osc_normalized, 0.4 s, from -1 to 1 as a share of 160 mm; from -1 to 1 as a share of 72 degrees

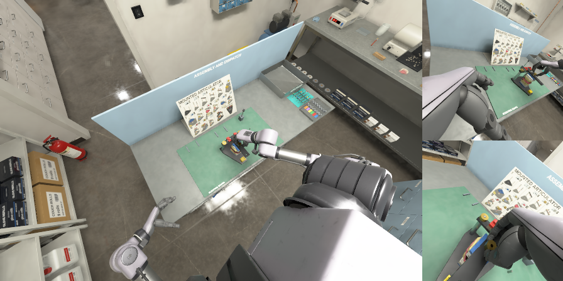R 292 -406 167, 0 4 -100, 100 7 1, 16, tips 14 31 124, 22 62 126, 5 63 124, -12 43 55, -28 40 51. L 298 93 244, -50 -67 -55, -86 47 21, 96, tips 15 12 123, 26 -105 124, 5 -106 125, -16 -106 122, -40 -102 103. Base. Head -48 66. Camera 200 -44 962, 27 -30 -91, -74 -67 0

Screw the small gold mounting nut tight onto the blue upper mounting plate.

[0.005, 0.005, -0.009, -0.003, 0.002, -0.663, 0.97, 0.000, 0.000, 0.000, 0.000, 0.000, 0.000, 0.000, 0.000, 0.000, 0.000, 0.000, 0.000, 0.000, 0.000, 0.000, 0.000, 0.000, 0.000, 0.000, 0.000, 0.000, -1.00, 0.000, 0.000, 0.000, 0.000, 0.000, 0.000, 0.000, 0.000, 0.000, 0.000, 0.000, 0.000, 0.000, 0.000, 0.000, 0.000, 0.000, 0.000, 0.000, 0.000]
